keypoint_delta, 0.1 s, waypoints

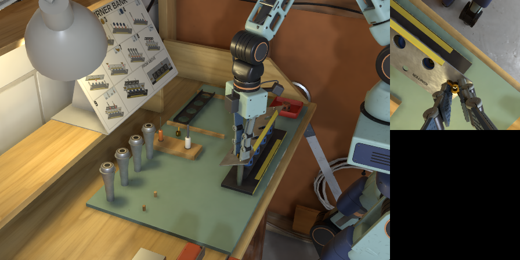R 132 700 1028, 1 100 0, 49 0 -87, 14. Base. Camera 835, 1 53 85, 100 -2 0

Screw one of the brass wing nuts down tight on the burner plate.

R500509500507499488493499512 B500500500
